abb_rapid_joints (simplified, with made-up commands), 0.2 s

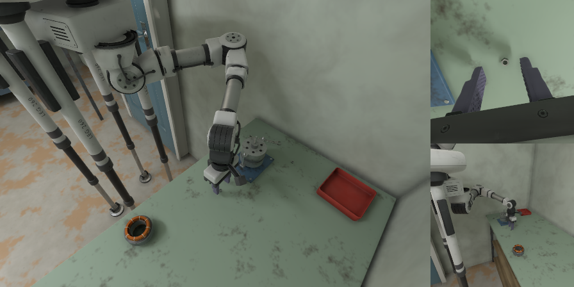R joints -50 95 101 127 94 77 -62, 622 -80 35, 3 0 -100, -26 -96 -1, 46. Torso joints 630. Base. Camera 751 -406 624, -29 61 -74, 90 44 1
MoveAbsJ [-50.1,95.3,101.3,126.7,94.5,77.5,-61.6], v10, fine, tool0;
g_MoveTo 46.0;
Set_torso [629.9];
Set_base [0.0,0.0,0.0];

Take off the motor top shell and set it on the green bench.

MoveAbsJ [-55.0,99.6,95.8,130.0,93.2,78.4,-64.8], v300, fine, tool0;
Set_base [0.1,0.0,0.0];
